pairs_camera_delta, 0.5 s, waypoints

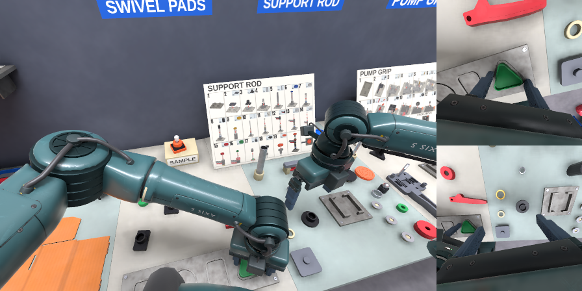R 220 119 476, 1 76 65, 91 -27 31, 110. L 81 280 466, -1 75 66, 96 19 -21, 66. Base. Camera 540, 0 -76 -65

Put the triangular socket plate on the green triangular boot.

R: position x=+0 y=+0 z=+0 | L: position x=-36 y=-22 z=-21 rotation rx=-0.4 ry=-1.4 rz=-1.2 | base forward=+0 left=+0 turn_left=+0.0
